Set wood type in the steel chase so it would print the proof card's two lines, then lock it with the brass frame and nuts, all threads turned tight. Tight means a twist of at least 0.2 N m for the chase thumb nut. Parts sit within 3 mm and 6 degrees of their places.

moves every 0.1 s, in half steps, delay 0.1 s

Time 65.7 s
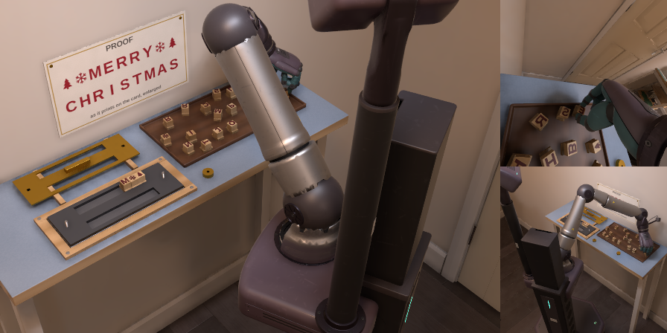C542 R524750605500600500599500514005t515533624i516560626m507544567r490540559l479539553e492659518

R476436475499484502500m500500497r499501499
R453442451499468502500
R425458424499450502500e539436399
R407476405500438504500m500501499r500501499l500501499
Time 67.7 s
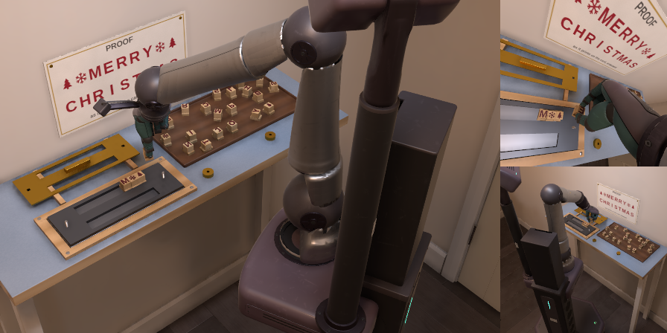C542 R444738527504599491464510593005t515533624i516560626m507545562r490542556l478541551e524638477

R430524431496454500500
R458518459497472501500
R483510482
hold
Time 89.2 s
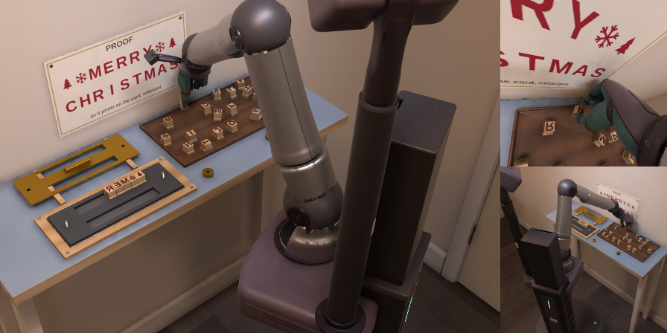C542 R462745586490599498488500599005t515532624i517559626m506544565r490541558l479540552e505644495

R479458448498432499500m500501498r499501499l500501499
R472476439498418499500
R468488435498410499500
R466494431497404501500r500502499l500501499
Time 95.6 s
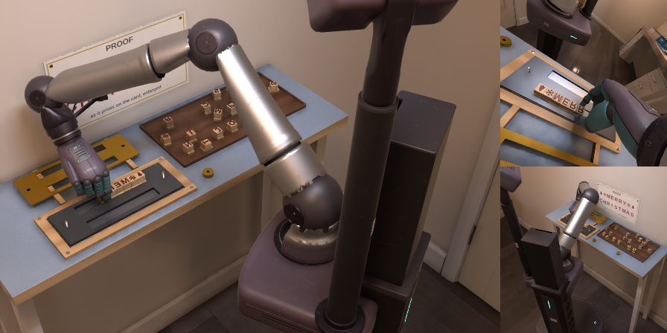C542 R424750506506600506563501422010t516529624i516562626m506545563r490543556l478542551e483671525

Rt500499500i500503500
Rt500501500
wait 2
Ri500501500
hold
R502496501
R503490499
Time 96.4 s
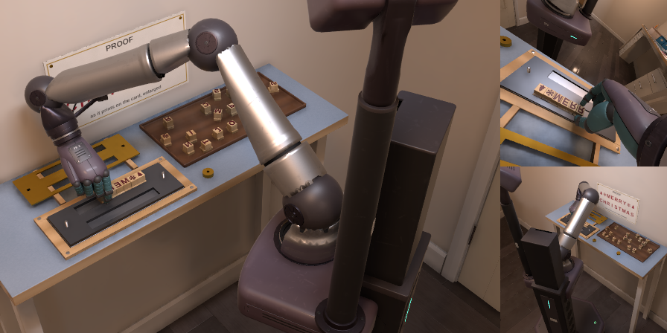C542 R424750506506600506563501422013t516528624i516566625m506545563r490543556l478542551e483671525

R505474503500502500500m500499502r500499501l500499501
R512454508500508500500i499500500m500499506r500499502
R530444527500526500500t499500500m500498507r500498506l501498505
R557446551499550502500m500498505r500499504l501499504
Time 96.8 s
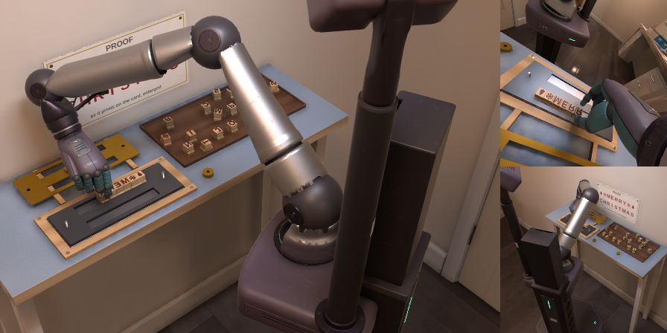C542 R425745507506600506561501421012t516528624i516566625m506544567r490542557l478541552e485669525

R587460580499576502500m500499504r500499507l501499506
R607476597498594503500r500499505
R616490608498604503500m500500502r500499503l500499503
R620498610498608503500m500501502r500500502
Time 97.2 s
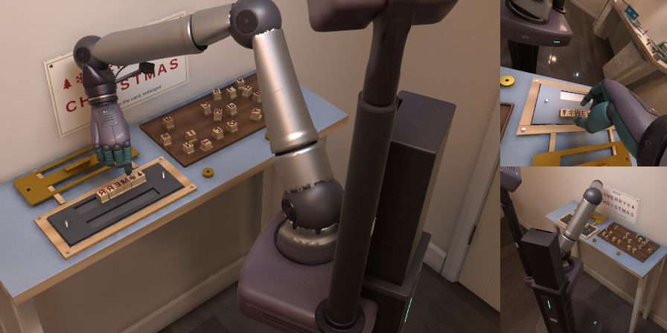C542 R439739520507600502520501402012t515528624i515566625m507542571r490540565l479539558e503659527

R621500611500608504500r500500501l500500501
R622500609501608503500m500501502
R622500609502608504500
R621500608502608504500
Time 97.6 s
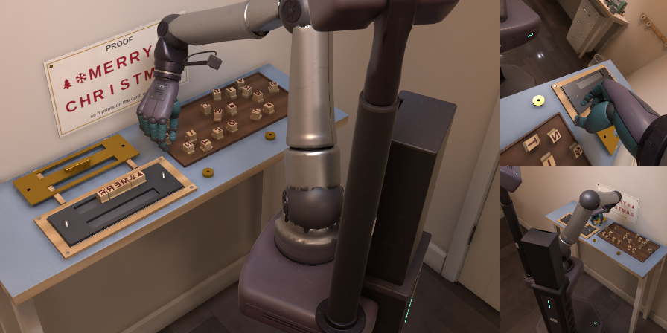C542 R459739539505600498456500410012t515528624i515566625m507543573r490540566l478539559e526649520

R621500608502608504500
R622498607503608502500
R622500607503608502500
R622504607504608500500
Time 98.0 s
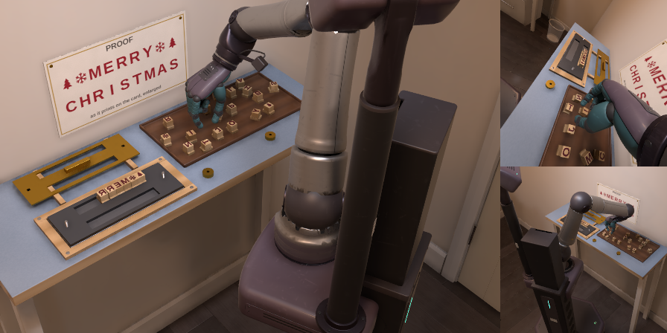C542 R480739558501600497411500455012t515528624i515566625m507543574r490540566l478539559e537644510

R617514603504604500500
R610522599503598499500
R590526579503580499500
R561522553503554499500
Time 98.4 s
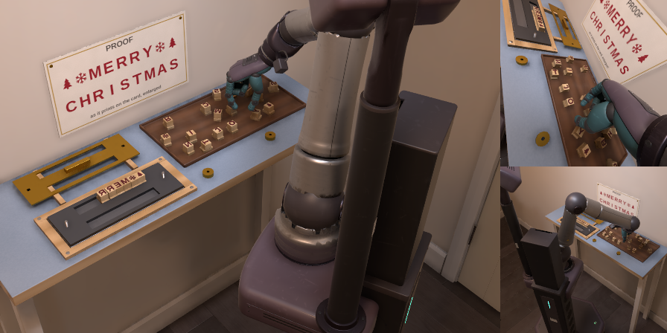C542 R500742576499600499401499516012t515528624i515566625m507543574r490540566l478539559e541642504

R532514528504530498500
R511506512
hold
hold
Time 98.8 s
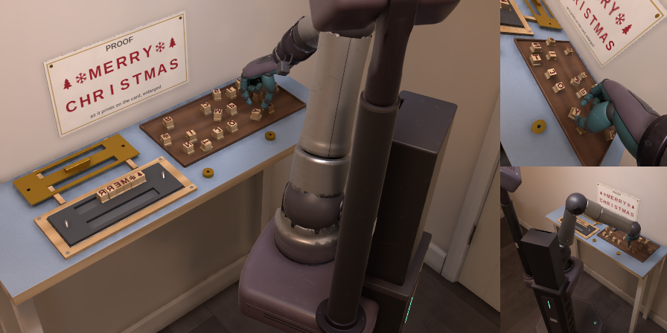C542 R506744582500600500406500534012t515528624i515566625m507543574r490540566l478539559e542642504

hold
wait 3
R498500496
hold
hold
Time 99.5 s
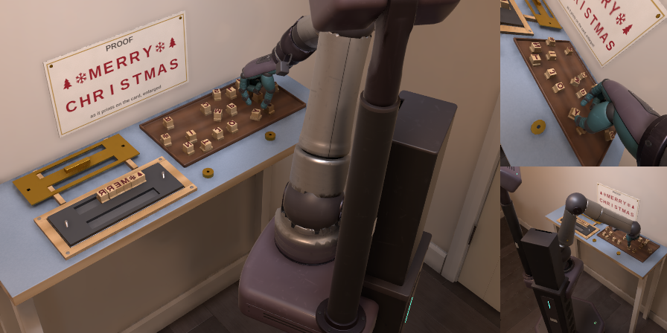C542 R505744582500600500406500534012t515528624i515566625m507543574r490540566l478539559e542642504

R498498499
R500498500
hold
R502504501
R502514504
R502524504
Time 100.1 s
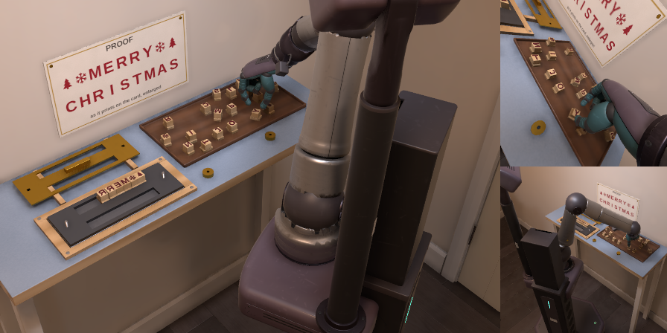C542 R505744582500600500406500534012t515528624i515566625m507543574r490540566l478539559e541642504

R501532503
R500532500
R500524500
R501514498t500505500i500495500
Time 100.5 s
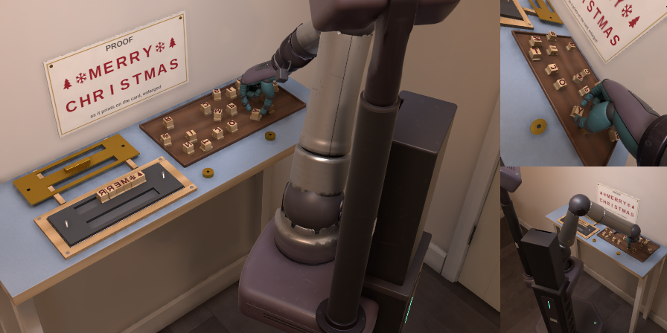C542 R505750583500600500406500534012t515528624i515566625m507543574r490540566l478539559e543644508

hold
Rt500505500i500495500
Rt500505500i500496500
Rt500505498i501494498
Rt501511496i502488496m500500497r500500497l501500498
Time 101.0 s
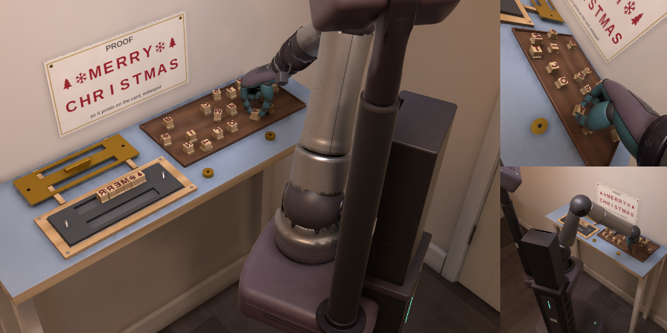C542 R505751582500600500406500534006t515532625i515562626m507543574r490540566l478539559e543644509

Rt502515494i503484494
Rm500500497r500500497l501500497
Rt501515495m500500497r500500497
Rm500500497r500500497l501500497
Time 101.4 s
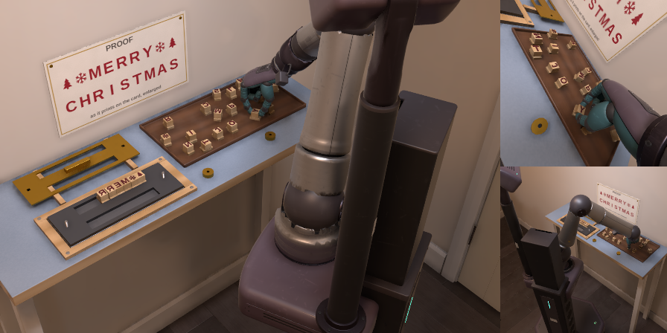C542 R506751582500600500406500534004t515533624i516561625m507543571r490540563l479539557e543644509

Rm500500497r500500497
hold
R498496499m500500497r500501497l500500498
R498490499
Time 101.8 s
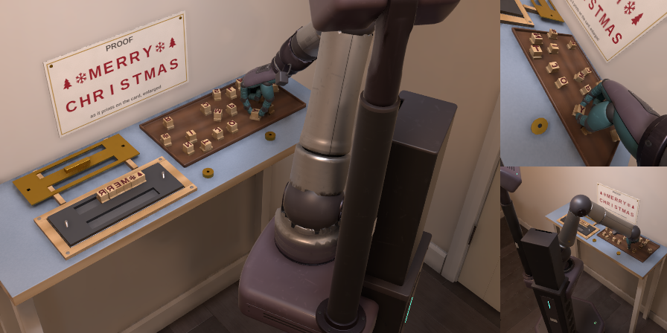C542 R506751582500600500406500534004t515533624i516561625m507544567r490540560l480539554e543644509

R499474497m500500497l500501498
R498454496m500501497r499501498
R486440484498502499500
R465436466498506499500
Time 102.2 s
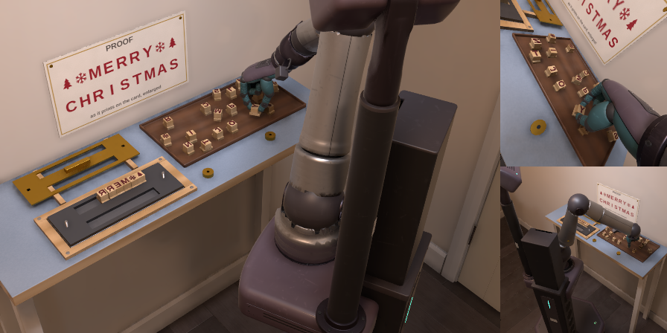C542 R505746582500600500406500534005t515533624i516561625m507544564r490541557l479540552e542643506

R436448440498510499500t502515496r500501499l500501499
R410466418499516497500
R393484403498518496500
R386494396498520496500
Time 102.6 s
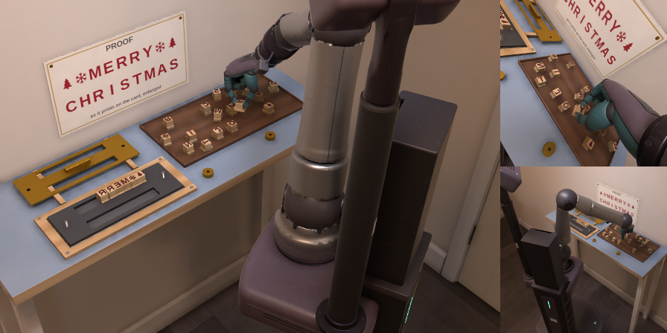C542 R494738572501600499408501540005t515533624i516561625m507545563r490542556l478541551e536639494

R386498393498520496500
R387498394498520496500
R387498394498520496500
R387500394497520498500
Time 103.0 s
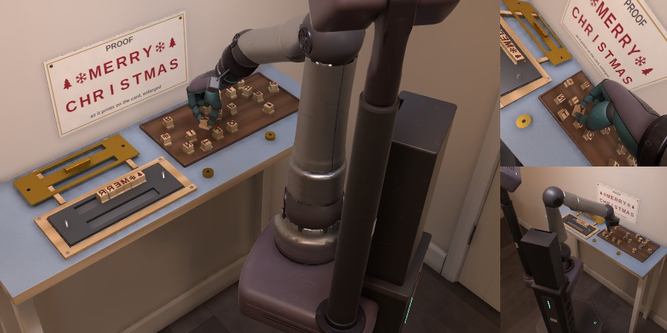C542 R474737553504600498414505551005t515533624i516561625m507545563r490542556l478541551e532637479

R390500398497520498500
R395498404497520498500
R399498409497518498500
R401498413497518498500
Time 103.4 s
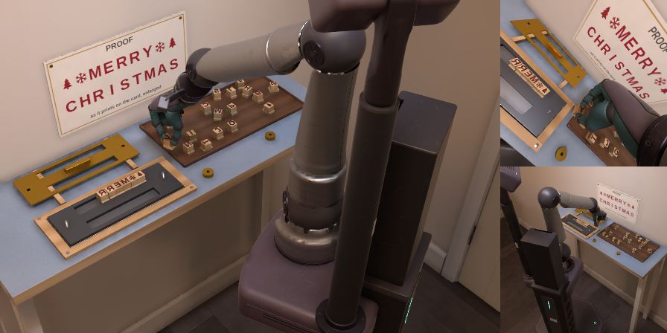C542 R455738536506600496420508560005t515533624i516561625m507545563r490542556l478541551e532637474

R403498414497518498500
R401500410497520498500e473506580
R394504406498520499500
R394512406497520501500
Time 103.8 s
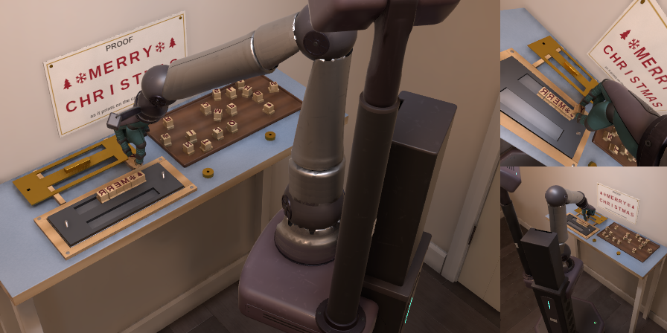C542 R438738520508599493427511568005t515533624i516561625m507545563r490542556l478541551e530637483

R398522411497520501500
R422524429498516499500
R448520452498512499500
R476510475
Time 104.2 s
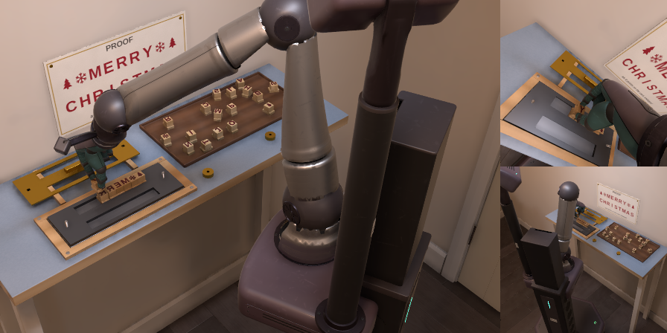C542 R422741505508599491435512575005t515533624i516561625m507545563r490542556l478541551e516641497

R492504490
hold
hold
hold
Rt503515495r500501500l500501500
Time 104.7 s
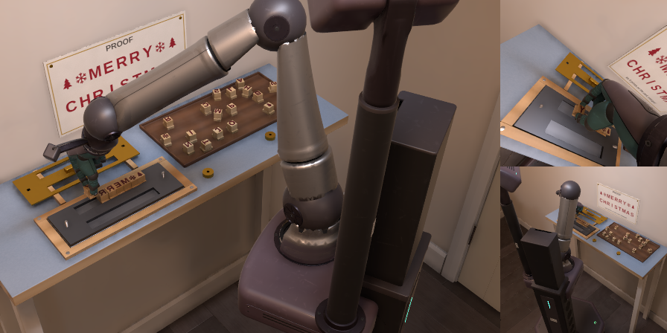C542 R419742503508599490436512576005t515533624i516561625m507545563r490542556l478541551e511643499

R503498502
R506498502
R508498503
R506498502
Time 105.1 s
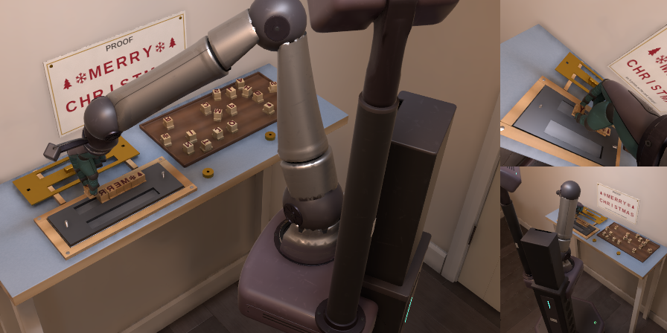C542 R420742503508599490436512576005t517533624i516561625m507545563r490543556l478542551e512643499

hold
hold
R505510503503498499500
R508520505506498499500
R508528505506498499500
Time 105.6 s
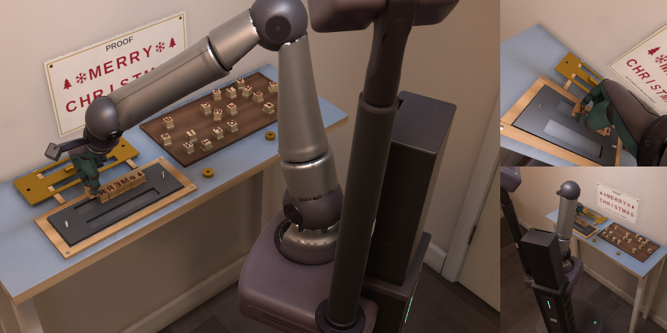C542 R420742504508599491436512576005t517533624i516561625m507545563r490543556l478542551e512642499

R507528504
R505522503
R505516503
R502508501501500503500
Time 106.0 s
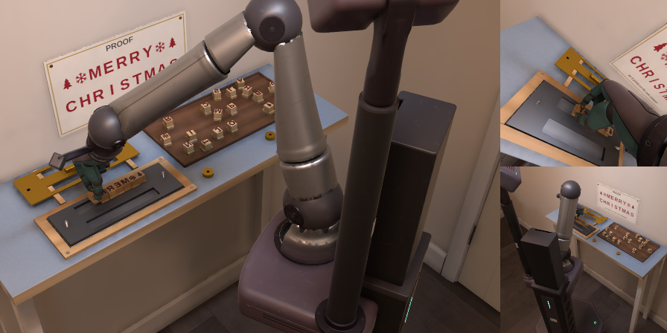C542 R421747505509599493435511575005t517533624i516561625m507545563r490543556l478542551e510643499

R501504503504500505500
R503504499509500508500
R507504497514500511500
R508506495514500511500
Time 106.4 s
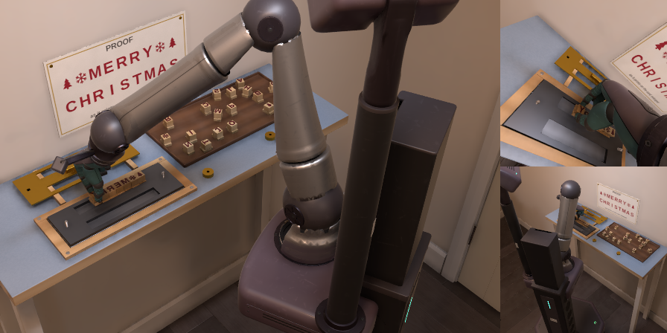C542 R421749505506600495435508576005t517533624i516560625m507545563r490543556l478542551e509643499

R505506496511500509500
R504504498506500506500
hold
hold
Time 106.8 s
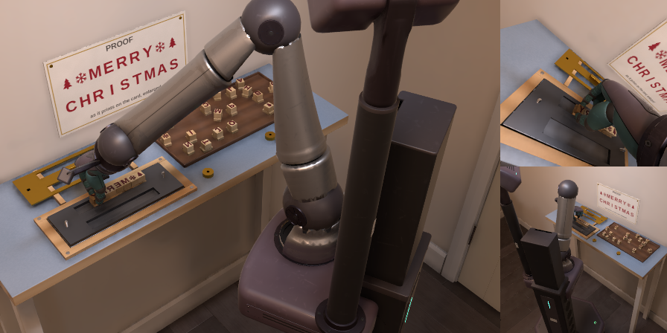C542 R421750504501600502435499576005t517533624i516560625m507545563r490543556l478542551e509643496

hold
Rt500511496i501489496
Rt500504499i500496499
Rt500499500i500501500
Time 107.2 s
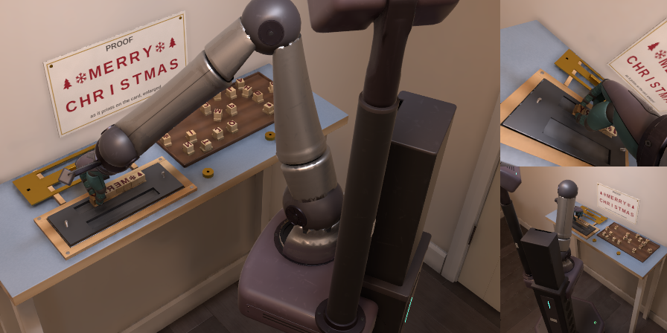C542 R421750504500600502435498576005t516533624i516561625m507545563r490543556l478542551e509642496

Rt500497500i500503500
Rt500496500i500504500
hold
Rm500500502r500499502l500499502
Ri500501500m500499507r500497504
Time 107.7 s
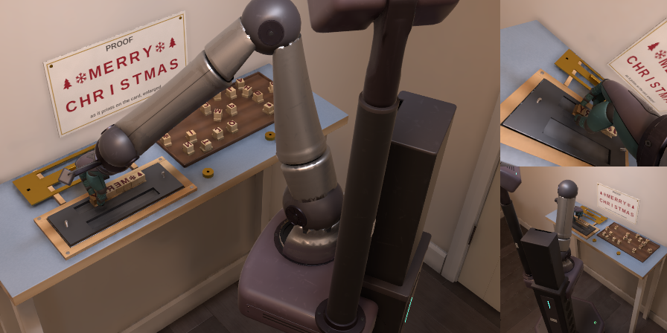C542 R421750504500600502435498576011t516529624i516565625m507545563r490543556l478542551e509642496

Rt499499500m500499509r500498506l501498505
Rr500499503l500499503
Rm499500504r500500502
R503492499r500500502l501499503
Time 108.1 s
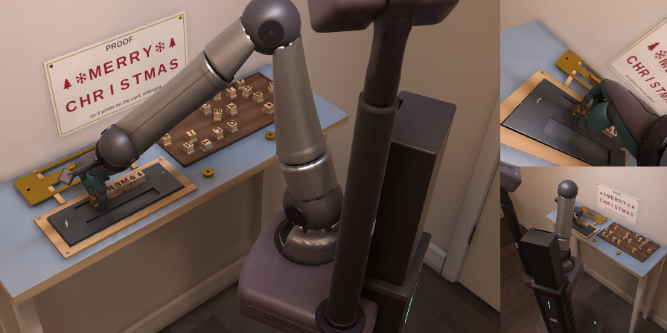C542 R421750504500600502435498576012t515528624i516566625m507543571r490540561l478540555e509642496

R504484500m500500502
R506464506r500500502l501499503e526492493
R513448518500502500500r500500502e542488487
R527442543500504500500r500500502
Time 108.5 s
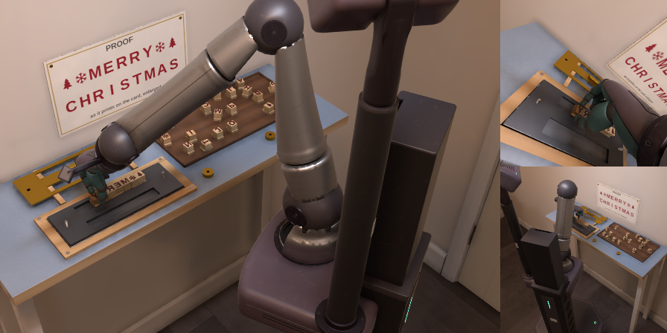C542 R422748504500600502435498576013t515527624i516566625m507543574r490540564l479539558e511642495

R545448571500506500500l500500501
R560466595500508500500
R569484611497510501500
R574494619497512501500
